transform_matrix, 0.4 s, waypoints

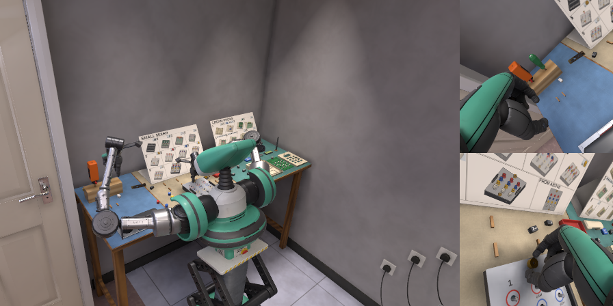R 542 -153 51, 0 1 -100, 78 -63 -1, 12, tips 15 27 124, 16 67 125, 7 43 71, -10 40 64, -22 39 58. L 472 329 291, 0 0 -100, -99 17 0, 18, tips 15 -24 125, 15 -70 125, 7 -43 74, -10 -40 66, -21 -39 60. Base. Camera -785 764 1065, 66 -60 -45, -63 -77 8
right matrix: 0.631 0.775 -0.002 0.542 0.775 -0.631 0.015 -0.153 0.010 -0.011 -1.000 0.051; gripper: 0.012; thumb: 0.015 0.027 0.124; index: 0.016 0.067 0.125; middle: 0.007 0.043 0.071; ring: -0.010 0.040 0.064; little: -0.022 0.039 0.058
left matrix: -0.171 -0.985 -0.003 0.472 -0.985 0.171 0.000 0.329 0.001 0.003 -1.000 0.291; gripper: 0.018; thumb: 0.015 -0.024 0.125; index: 0.015 -0.070 0.125; middle: 0.007 -0.043 0.074; ring: -0.010 -0.040 0.066; little: -0.021 -0.039 0.060
base: 0.000 0.000 0.000

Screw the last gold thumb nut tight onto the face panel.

right matrix: -0.218 0.976 0.011 0.542 0.976 0.218 0.011 -0.153 0.008 0.013 -1.000 0.053; gripper: 0.013; thumb: 0.016 0.028 0.124; index: 0.015 0.067 0.125; middle: 0.007 0.043 0.073; ring: -0.010 0.040 0.066; little: -0.021 0.039 0.060
left matrix: -0.171 -0.985 -0.004 0.472 -0.985 0.171 0.001 0.329 0.000 0.004 -1.000 0.290; middle: 0.007 -0.044 0.074; ring: -0.010 -0.041 0.066
